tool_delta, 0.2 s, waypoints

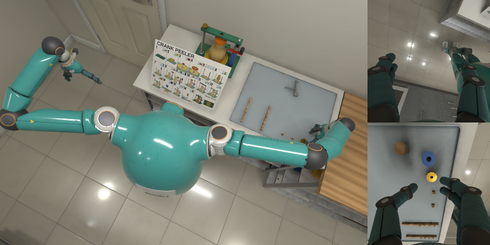R 682 1057 249, -1 100 1, -37 1 -93, 45, tips 0 -32 145, 12 30 146, -12 30 147. L -476 855 485, 0 100 0, 99 0 -16, 126, tips 0 75 145, 12 -74 147, -12 -74 147. Base. Camera 1131, 0 95 30, 100 0 0

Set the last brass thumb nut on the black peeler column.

R503502501500501498499t500499500i500500500m500500500 L500500499500501500500 B500500500
